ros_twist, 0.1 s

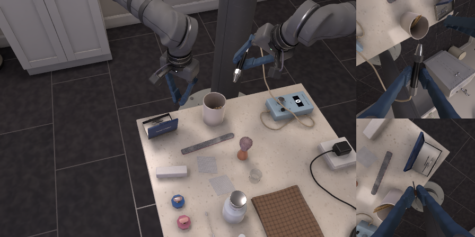R 570 -29 870, 0 0 -100, -18 -98 0, 4. L 444 118 961, -22 -54 -81, 14 -84 53, 17. Camera 1153 206 1611, -55 -23 -80, -36 93 -2

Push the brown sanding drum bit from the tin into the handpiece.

right_twist: {linear: {x: 0.006, y: 0.014, z: 0.033}, angular: {x: -0.01, y: -0.02, z: 0.70}}
right_gripper: {position: 0.000}
left_twist: {linear: {x: 0.000, y: 0.000, z: 0.000}, angular: {x: 0.00, y: 0.00, z: 0.00}}
left_gripper: {position: 0.000}
